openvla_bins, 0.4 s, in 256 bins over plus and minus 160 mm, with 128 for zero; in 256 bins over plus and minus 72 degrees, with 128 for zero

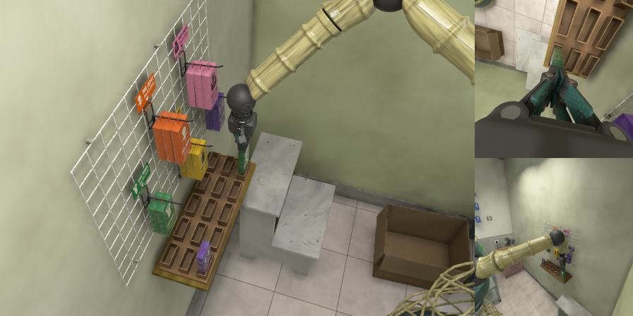R 21 -51 1485, 4 52 85, -95 -24 19, 0. Base. Camera 1301, 0 -63 -78

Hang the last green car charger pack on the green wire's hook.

133 126 83 129 129 127 0 128 128 128
